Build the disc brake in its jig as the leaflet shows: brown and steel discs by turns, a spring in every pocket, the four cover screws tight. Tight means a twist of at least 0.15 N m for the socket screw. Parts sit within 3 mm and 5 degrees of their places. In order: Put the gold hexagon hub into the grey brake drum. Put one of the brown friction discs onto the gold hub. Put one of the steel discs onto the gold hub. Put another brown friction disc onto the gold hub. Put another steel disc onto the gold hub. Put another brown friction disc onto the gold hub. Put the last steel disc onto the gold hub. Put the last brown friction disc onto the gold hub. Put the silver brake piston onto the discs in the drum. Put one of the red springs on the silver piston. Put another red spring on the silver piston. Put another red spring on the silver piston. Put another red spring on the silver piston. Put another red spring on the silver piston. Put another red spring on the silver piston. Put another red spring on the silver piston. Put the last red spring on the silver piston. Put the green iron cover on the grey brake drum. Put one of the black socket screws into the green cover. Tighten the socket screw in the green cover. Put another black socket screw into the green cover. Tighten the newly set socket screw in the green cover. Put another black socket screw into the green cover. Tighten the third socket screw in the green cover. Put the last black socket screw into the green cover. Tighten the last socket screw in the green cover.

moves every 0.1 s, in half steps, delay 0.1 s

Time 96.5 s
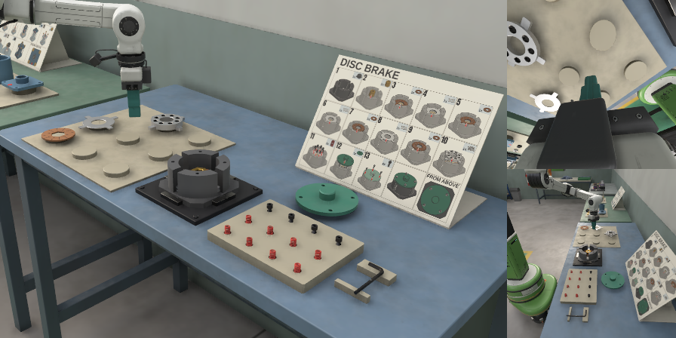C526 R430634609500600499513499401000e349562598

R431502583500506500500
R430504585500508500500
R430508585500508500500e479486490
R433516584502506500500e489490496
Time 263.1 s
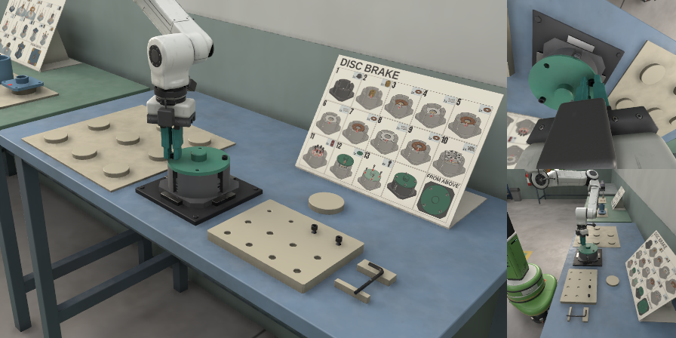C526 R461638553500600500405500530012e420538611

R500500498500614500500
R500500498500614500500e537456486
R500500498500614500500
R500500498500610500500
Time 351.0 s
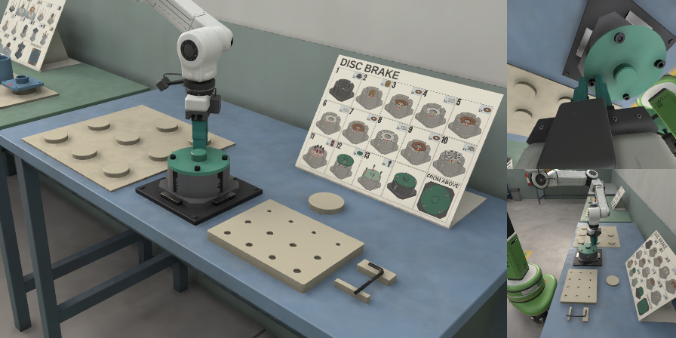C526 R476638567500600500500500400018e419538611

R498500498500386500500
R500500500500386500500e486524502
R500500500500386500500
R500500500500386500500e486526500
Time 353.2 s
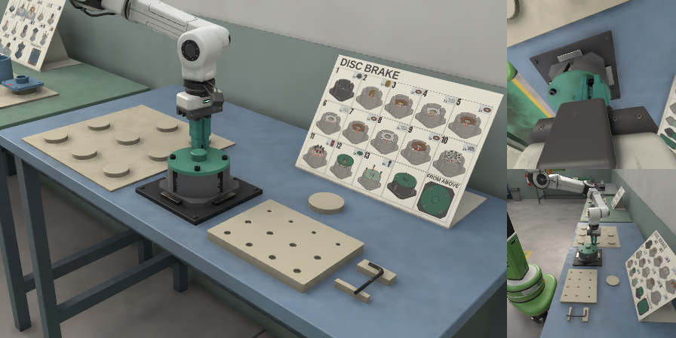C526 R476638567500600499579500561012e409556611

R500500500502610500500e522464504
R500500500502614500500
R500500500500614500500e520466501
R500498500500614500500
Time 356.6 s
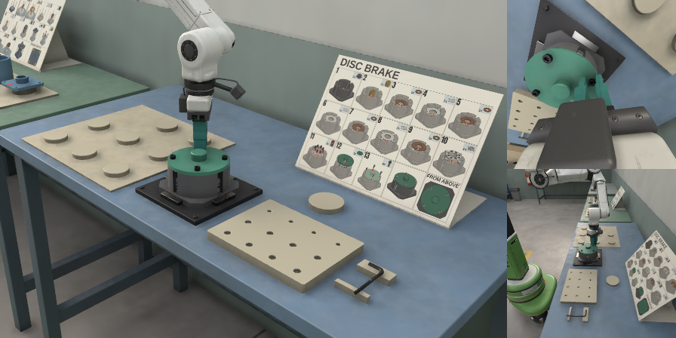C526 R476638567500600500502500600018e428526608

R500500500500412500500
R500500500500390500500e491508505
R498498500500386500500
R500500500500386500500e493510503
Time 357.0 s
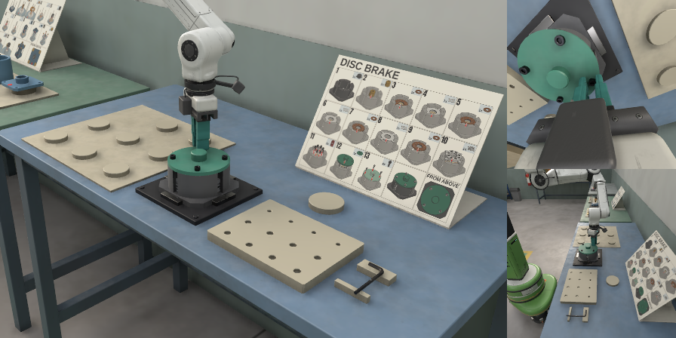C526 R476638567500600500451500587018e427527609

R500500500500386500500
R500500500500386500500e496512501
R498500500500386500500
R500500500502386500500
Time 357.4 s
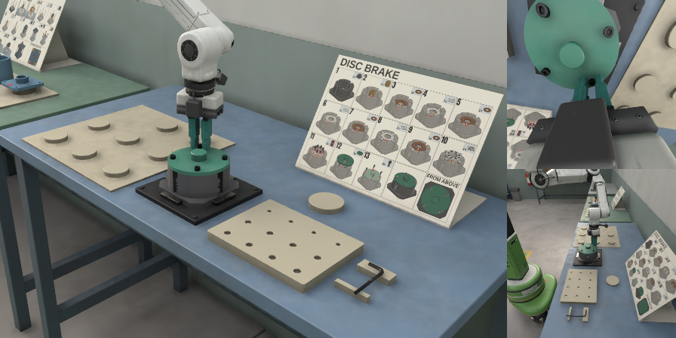C526 R476638567500600499402500522018e425530610

R500498500500386500500e491514505
R500498500500386500500
R500498500500386500500
R500500500500386500500e487518504
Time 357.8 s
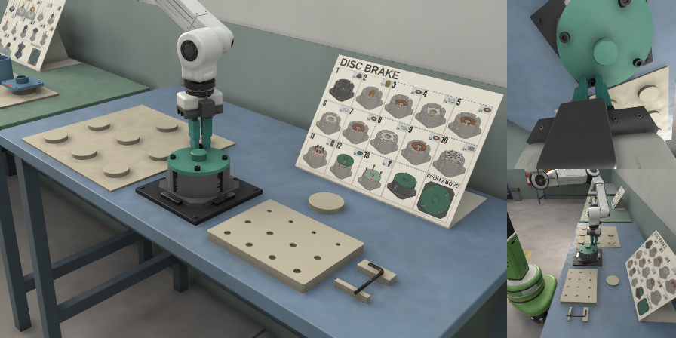C526 R476638567500600500419500442018e422533611

R498500500500386500500
R498500500500386500500e489516502
R500500498500386500500
R500500500500386502500
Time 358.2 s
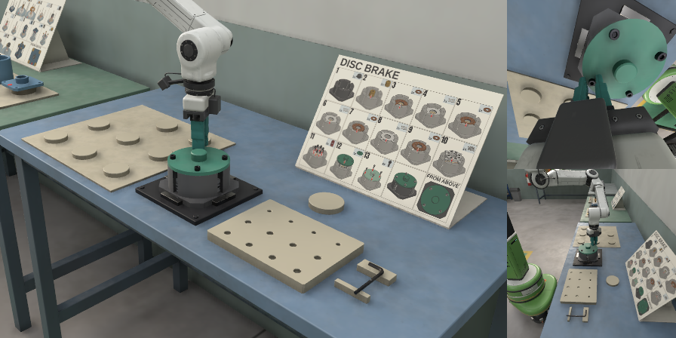C526 R476638567500600500489500401018e419537611

R500500500500386500500e486524502
R500500500500386500500
R500498498500386500500e484526501
R498500498500386500500e486528500
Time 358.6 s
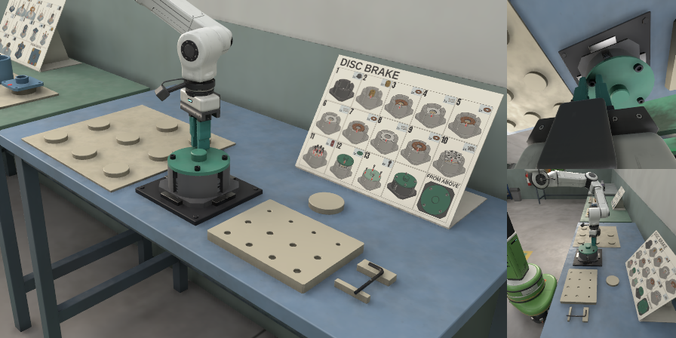C526 R476638568500600500566500425018e416543612

R500500500500386500500
R500500500500386500500e484528499
R500498500500386500500
R500498498500386500500e484528497
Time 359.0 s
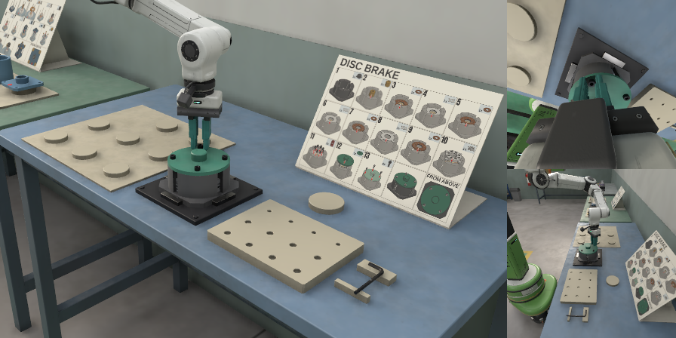C526 R476638567500600500600500499018e413549612

R498500498500392500500
R500500500500432500500
hold
R500500500502496500500
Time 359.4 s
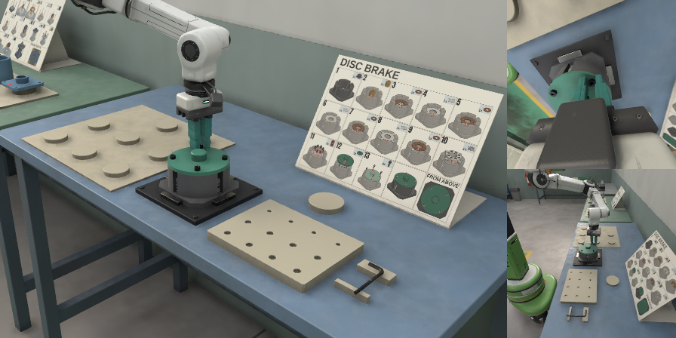C526 R476638567500600499577500564018e409555611

hold
hold
R498498500500500500483
hold
hold
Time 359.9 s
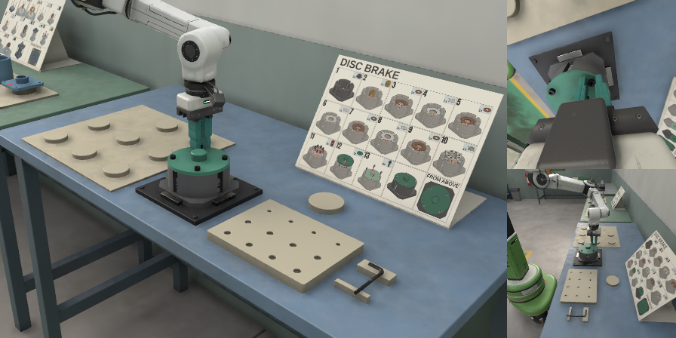C526 R476638567500600500575500566018e410555611

hold
hold
hold
R500500498500508500500
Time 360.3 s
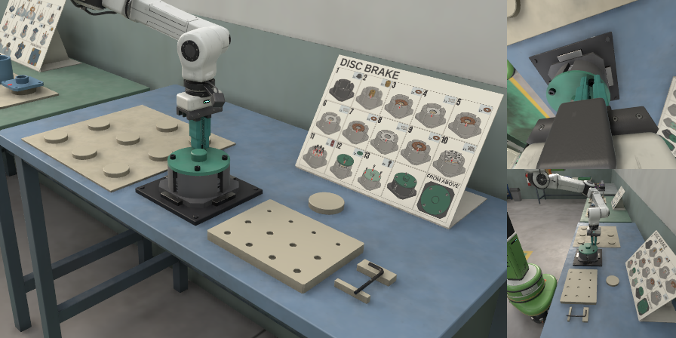C526 R476638567500600500575500566012e410555611

R500500498500548500500e508484503
R500500500498590500500
R500500500498610500500e518466503
R500500500500612500500
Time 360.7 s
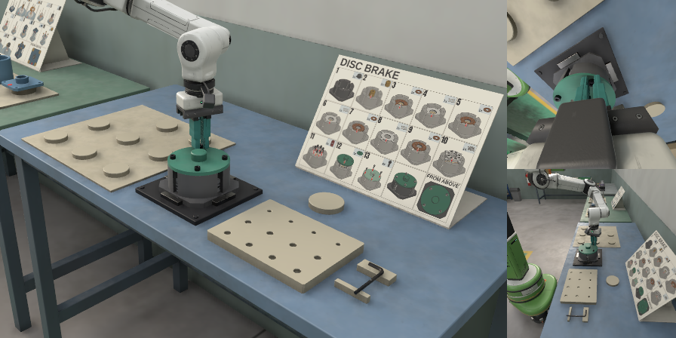C526 R476638567500600500593500537012e411552611

R500500500502614500500e522464502
R500500500500614500500
R500500500500614500500e518472499
R500500500500614500500
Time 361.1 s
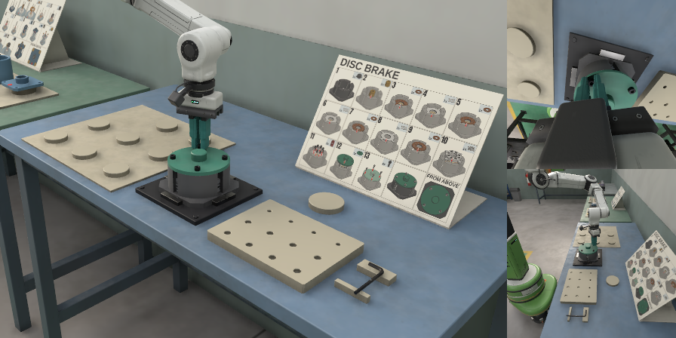C526 R476638567500600500590500457012e415545612

R500500500500614500500e518468499
R500500500500614500500
R500500500500614500500
R500500500500614500500e517476497
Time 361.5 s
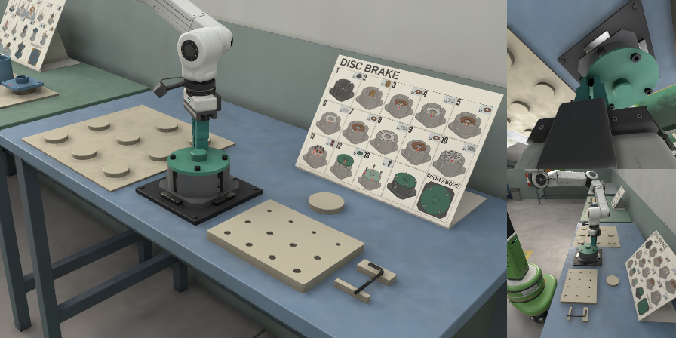C526 R476638567500600499528500404011e418539612

R500500500500614500500
R500500500500614498500e513480496
R500500500500614498500
R500500500500614500500e515478497
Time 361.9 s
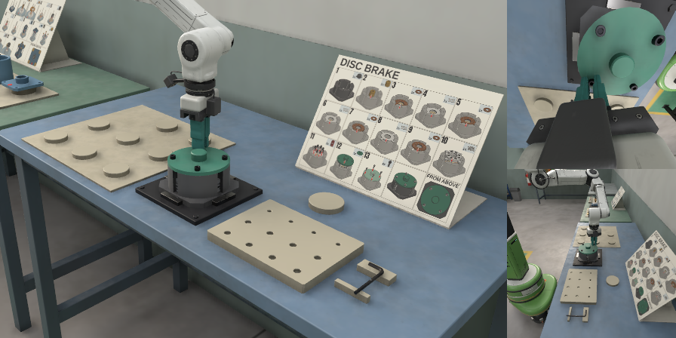C526 R476638567500600499448500415012e421535611

R500500500502614500500
R500500500502614500500e515484497
R500500500500614500500
R500500500498616500500
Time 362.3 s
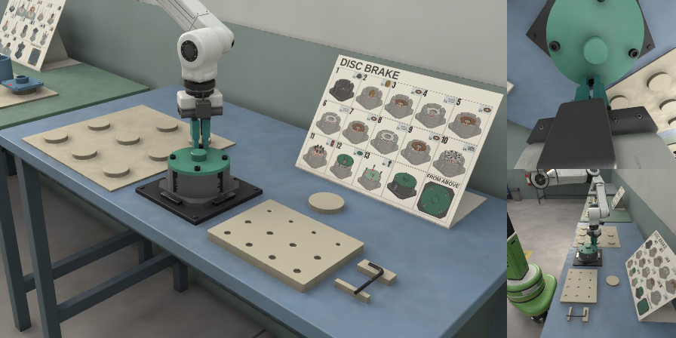C526 R476638567500600500402500481012e424531610

R500500500500616500500e511484496
R500500500500614498500e513480494
R500500500500604500500
R500500500500590500500e507492497
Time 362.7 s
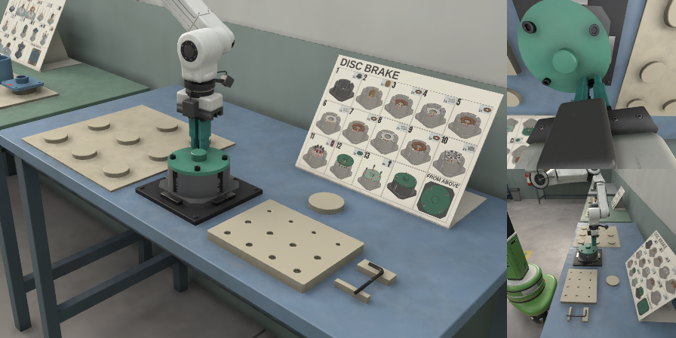C526 R476638567500600500420500560012e426528609

R500500498500574500500
R500498498500560500500
R500498500500542500500e502496498
R500498500498526500500
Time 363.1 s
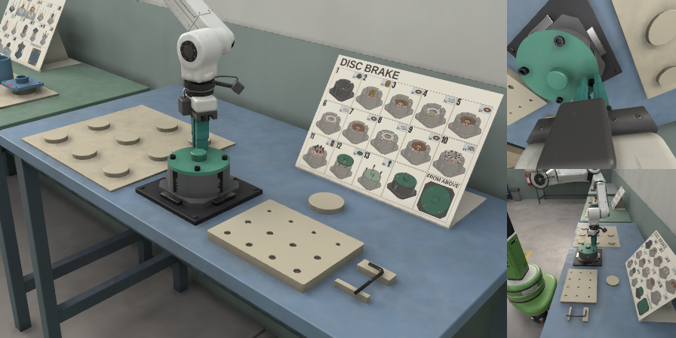C526 R476638567500600500464500593012e427527609

R500498500498512500500
R500498500500504500500
hold
hold
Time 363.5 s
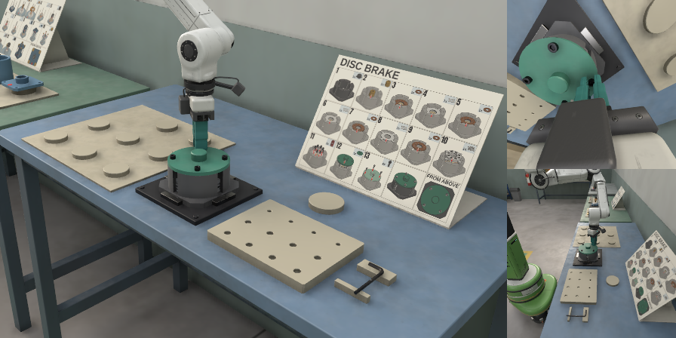C526 R476638567500600500476500597012e427527609

R500500500500500500524
hold
hold
hold
hold
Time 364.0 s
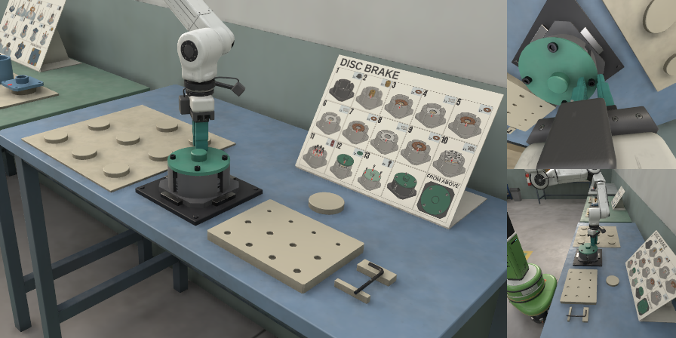C526 R476638567500600500476500597027e427527609

hold
R500488498
R500468498e496474499
R496444489e496450497
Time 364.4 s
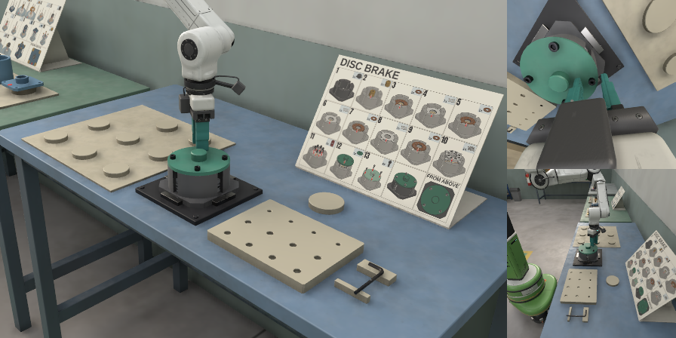C526 R476636567500600500476500597036e427526609

R490422474
R487412459
R483414448
R484428453e490466496
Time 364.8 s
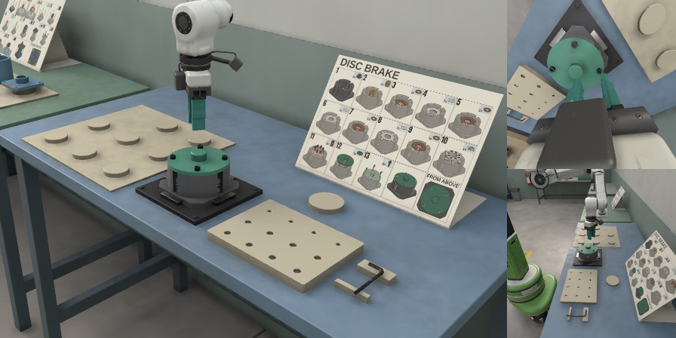C526 R474620561500600500476500597036e426514608

R490450466e490488500
R493472483e491496503
R497486491
R499494496
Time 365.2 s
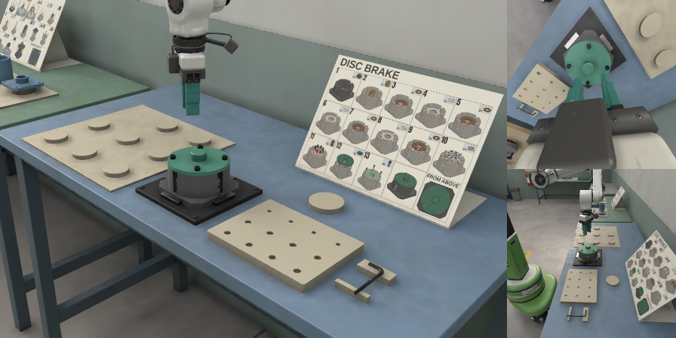C526 R472611555500600500475500597036e424509607

hold
hold
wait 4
R500500498
hold
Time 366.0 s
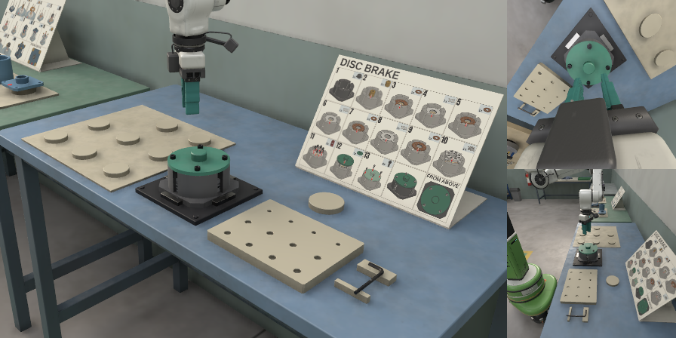C526 R472610554500600500476500597036e424509607

R500500500
hold
R500500500500498500486
R500504502500486500500
R501506504500472500500
R503508509500464500500
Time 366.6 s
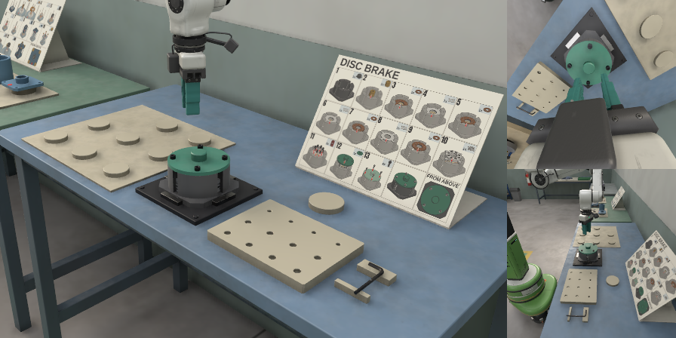C526 R472611555500600500472500596036e424510607

R503510509500462500500
R501510508500462500500e500502500
R501508506502462500500
R503508507502460500500
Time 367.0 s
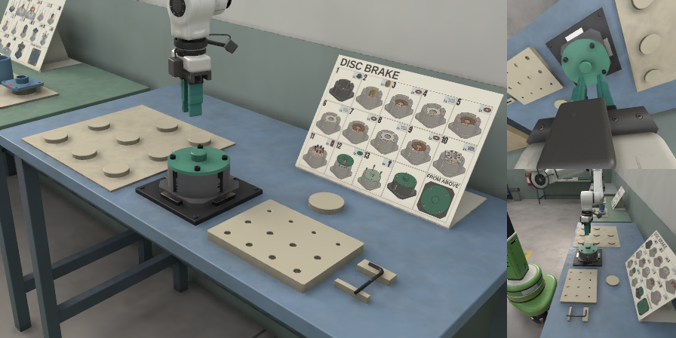C526 R472613556500600499447500585022e424511608

R503510509500460500500
R503510509500460500500
R503508507500462500500e500504502
R503508507500462500500e502502500
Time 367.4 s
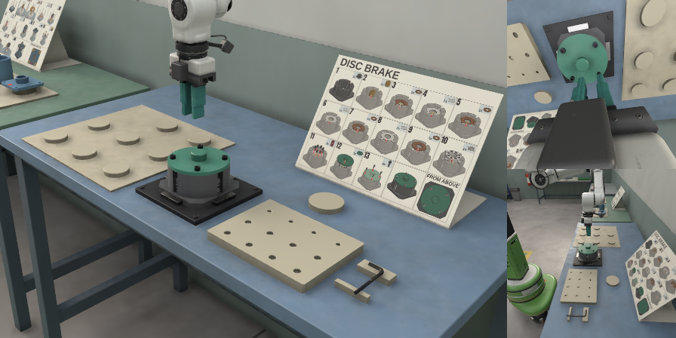C526 R473615558500600500424500565022e424513608

R503510509500462500500e497504504
R503510509500460500500e498508502
R503508509500460500500e498506502
R501508506500462500500
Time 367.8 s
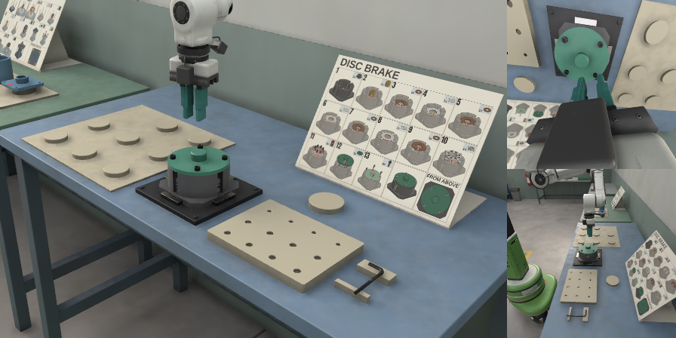C526 R473617560500600500409500541022e424514608

R501510506500462500500
R503510507500460500500
R503510509500460500500
R503510509500462500500e500504500
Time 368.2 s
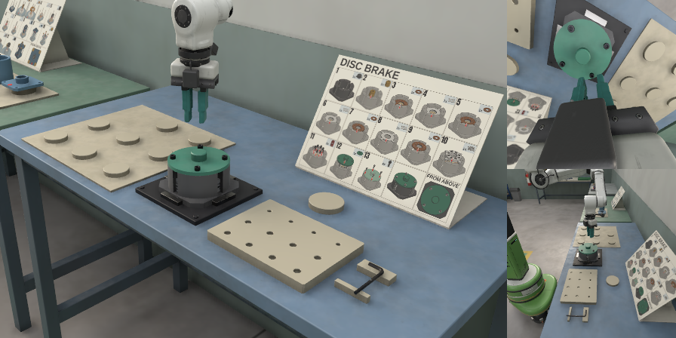C526 R474619561500600500401500513022e423516609

R503510509500462500500
R503510507502462500500
R501510508502460500500
R503510509500460500500
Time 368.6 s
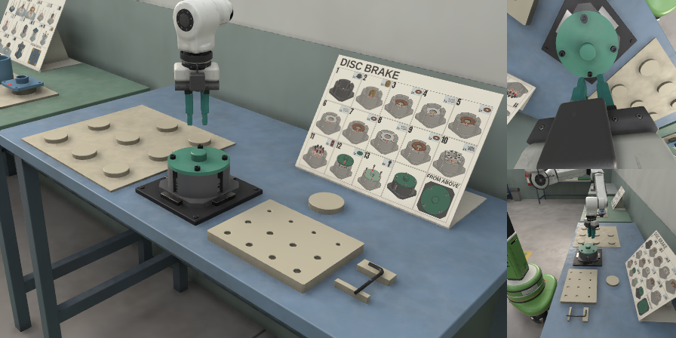C526 R474621563500600500401500485022e423518609

R503512509500460500500
R503512507500462500500e500510502
R501512506500462500500e502506500
R501514508500462498500e498510502
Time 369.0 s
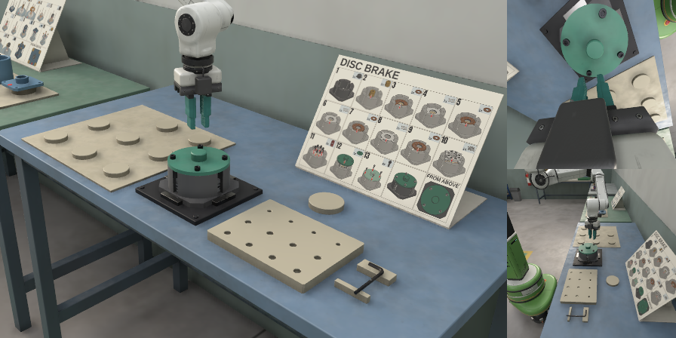C526 R475624565500600500410499456022e422520610

R503516509500460500500e502514500
R503518509500460500500
R503520507500464500500
R501524504500472500500
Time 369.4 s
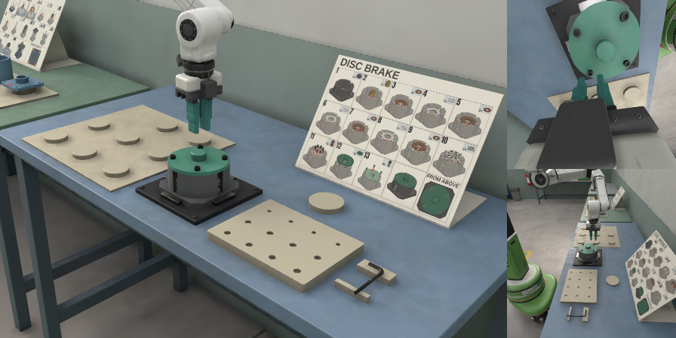C526 R475627566500600500426500432022e422523610

R500524502500482500500
R500518500
R500510502
R500504500
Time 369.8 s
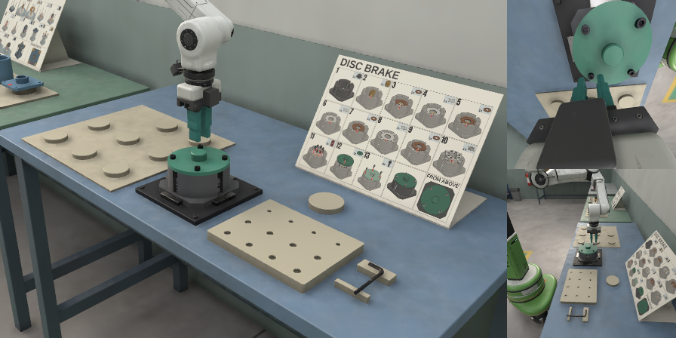C526 R476632567500600500437500422022e423527610

hold
hold
R500512500
R500522500
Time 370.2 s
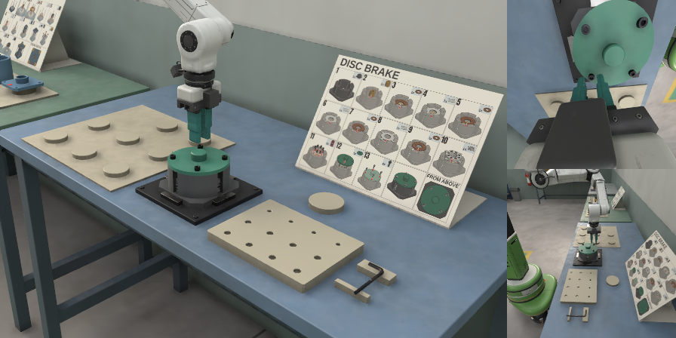C526 R476633567500600500437500423022e423528611

R500524500
R500518500e509510497
R500510500
hold
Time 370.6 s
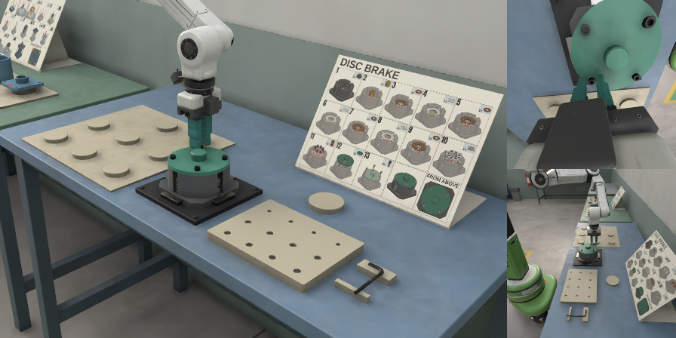C526 R476637567500600500437500423022e423531610

hold
R500500500500500500478
hold
hold
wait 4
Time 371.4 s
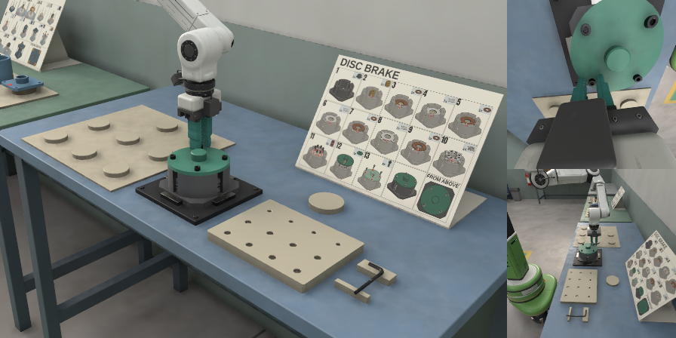C526 R476638567500600500437500423022e424531610

hold
hold
hold
R500498500500506500500
R500498500500542500500
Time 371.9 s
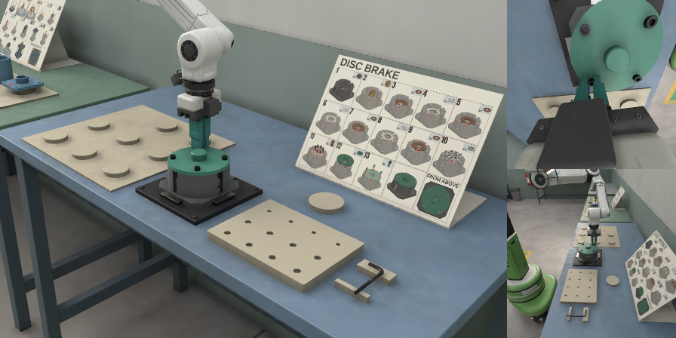C526 R476638567500600499437499423012e424531610

R500498500500582500500e511484496
R500498500500606498500
R500498500500612498500
R500500500500614500500e511484496
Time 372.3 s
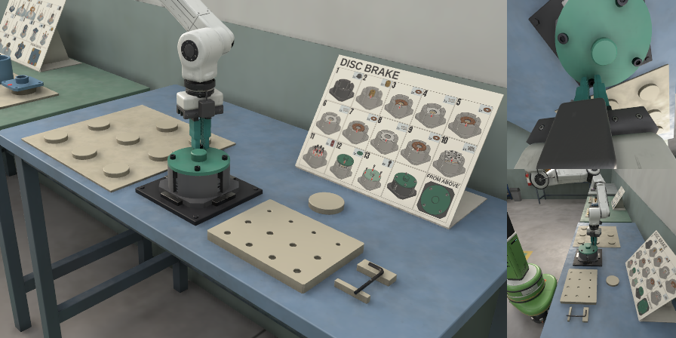C526 R476638567500600499407500462012e425529610

R500500500500616500500
R500500498500616500500e511484496
R500500500500614498500e500502500
R500498500500604498500e489516504
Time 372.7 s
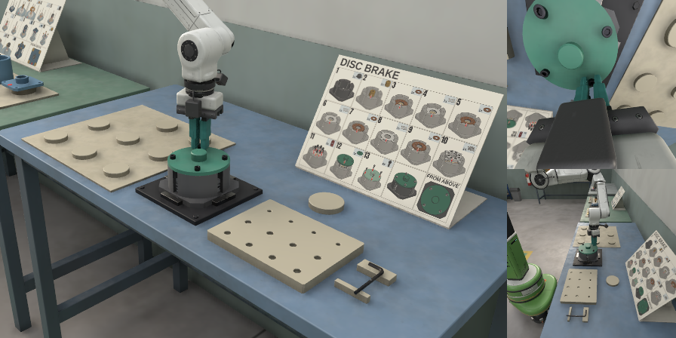C526 R476638567500600500410500543013e427527609

R500498500500590500500
R498498500500574500500
R500500500500558500500
R500500500500540500500
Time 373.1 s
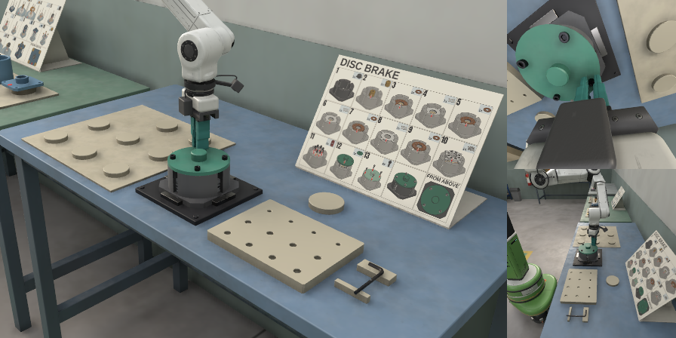C526 R476638567500600500455500590012e426528609

R500500500500526500500
R498500500500514500500
hold
hold
